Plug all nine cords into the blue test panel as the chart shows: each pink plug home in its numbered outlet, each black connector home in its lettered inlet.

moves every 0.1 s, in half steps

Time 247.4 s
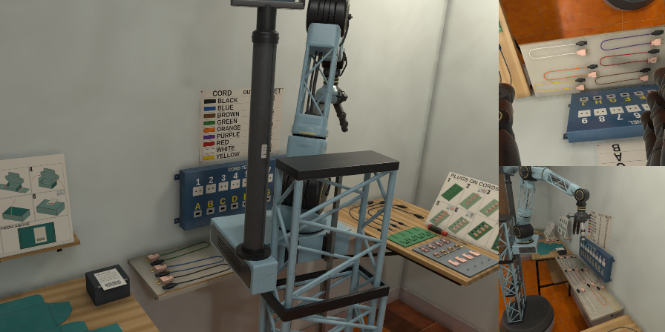C517 R583593693500600499409500459152t500408676i530590678m500590678r470590678e555489586

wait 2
R503500499 B500500501
B500500502
B500500503
R503498499 B500500504
R505498498500502500500 B500500504
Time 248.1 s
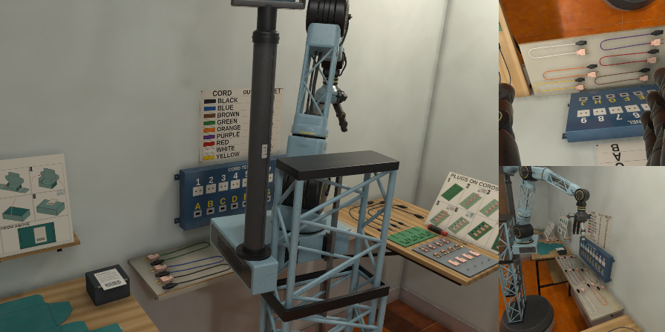C517 R582593693500600499409500458152t500408676i530590678m500590678r470590678e555489586

R508500498 B500500505
R510500499500502500500 B500500506
R510500499 B500500507
R511500497500502500500 B500500508
R514500496500504500500 B500500509
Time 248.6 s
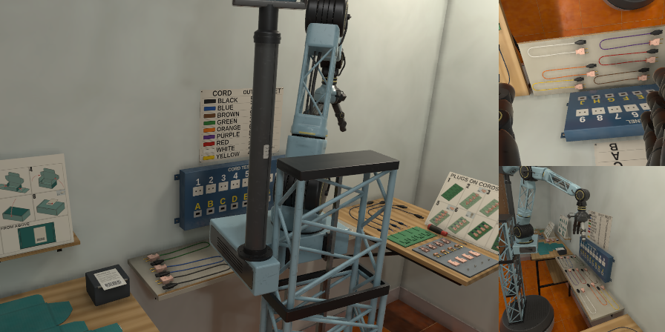C517 R581593693500600499409500458152t500408676i530590678m500590678r470590678e554489586

R516500495 B500500510
R520500497500504500500 B500500510
R523500496500504500500 B500500511
R523500495500504500500 B500500512
R522500494500504500500 B500500512
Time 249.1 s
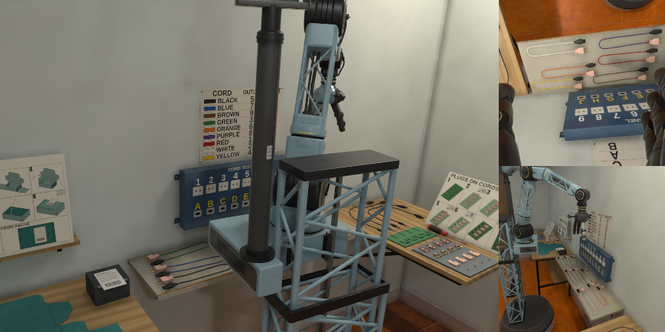C517 R580593694500600499409500458152t500408676i530590678m500590678r470590678e553489586

R523500495500504500500 B500500513
R526500494500504500500 B500500514
R529500493500506500500 B500500515
R531498494500506500500 B500500515
R531500494501506498500 B500500516
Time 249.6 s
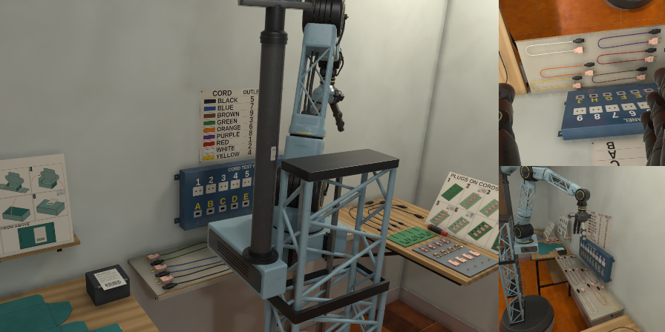C517 R579593694499600500410499457152t500408676i530590678m500590678r470590678e552489586

R533500493501506498500 B500500517
R534500492500506500500 B500500518
R536500493500506500500 B500500518
R538500494498506499500 B500500519
R539500492498508499500 B500500519
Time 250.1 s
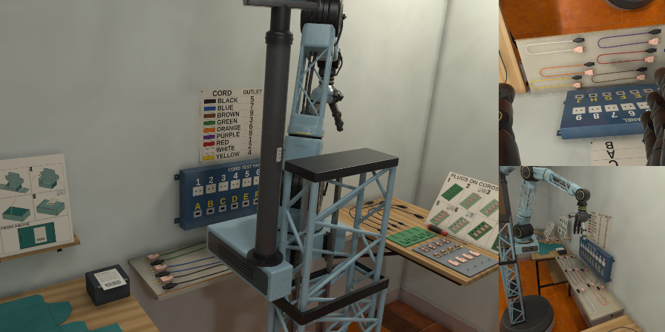C517 R578593694500600499410500456152t500408676i530590678m500590678r470590678e551489587

R540500490500508500500 B500500520
R542500491500508500500 B500500520
R543500492500508500500 B500500521
R543500492500508500500 B500500521
R544500490500508500500 B500500522
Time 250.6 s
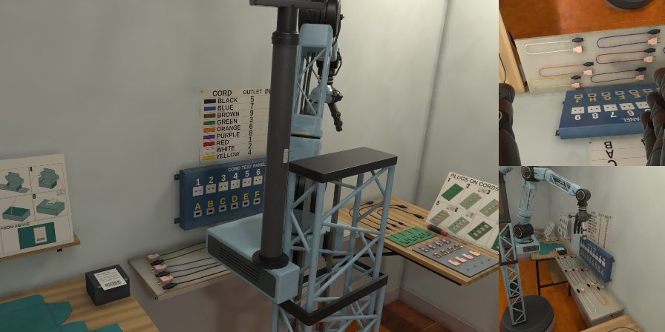C517 R578593694500600499410499456152t500408676i530590678m500590678r470590678e549489587

R547500489500508500500 B500500522
R546500491500508500500 B500500523
R548500492501510498500 B500500523
R549498490501510498500 B500500524
R550498489500508500500 B500500524
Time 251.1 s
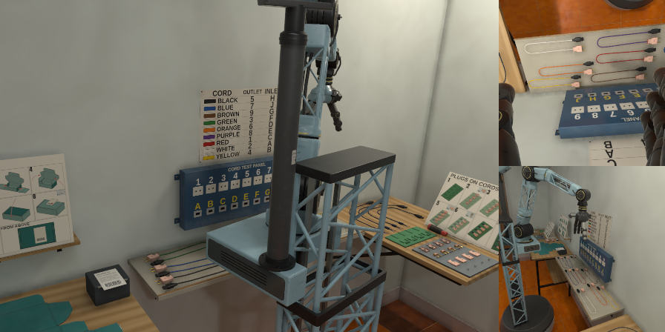C517 R577593694500600500410500456152t500408676i530590678m500590678r470590678e547490587

R551500490500508500500 B500500524
R553502491500510500500 B500500524
R551500490500510500500 B500500525
R552498488498510499500 B500500525
R552500488498510499500 B500500525
